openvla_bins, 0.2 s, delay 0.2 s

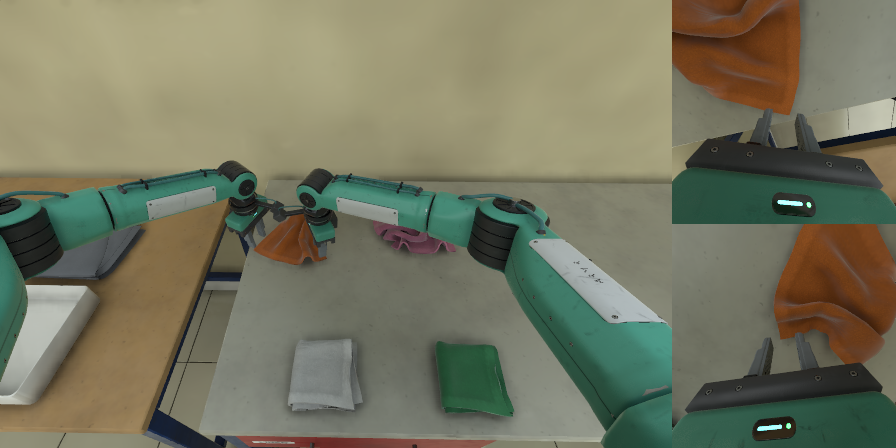R -44 62 812, -1 66 75, -36 -70 62, 34. L -221 39 834, 2 67 75, -46 67 -58, 34. Base. Head 0 46. Camera 1483, 0 -69 -72

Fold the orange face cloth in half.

128 128 128 128 128 128 78 128 128 128 128 128 128 79 128 128 128 128 128
